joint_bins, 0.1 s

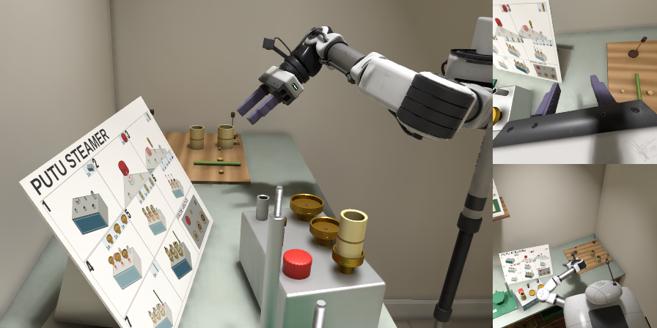R joints -69 97 75 133 123 98 -89, 722 87 215, 65 36 -66, 48 -88 0, 58. Torso joints 606. Camera 585 1030 473, 13 -92 -37, -99 -16 6

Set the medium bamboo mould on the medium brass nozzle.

140 128 131 120 128 126 129 134 128
